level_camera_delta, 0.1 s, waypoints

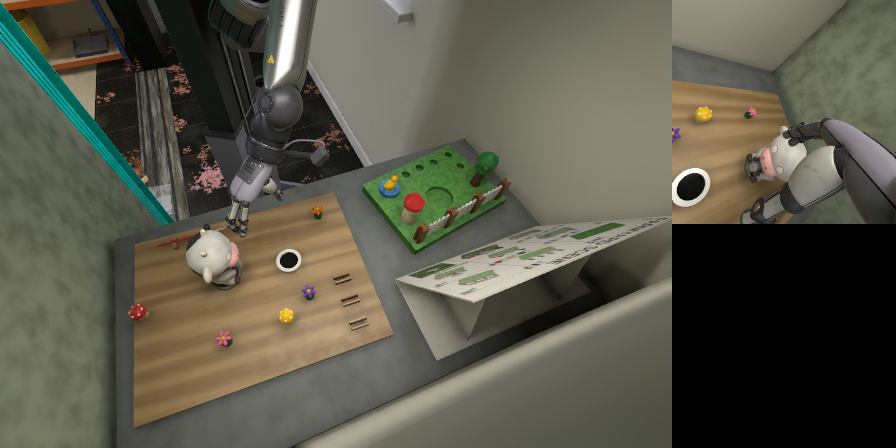R -137 480 328, 0 100 1, -65 1 -76, 81, tips 13 -10 103, 20 89 104, 5 89 105, -8 34 55. Base. Camera 702, 1 84 54, 100 -1 0

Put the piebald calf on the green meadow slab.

R463500487500523500500t500500501i500500501m500500500r500500500 B499500500
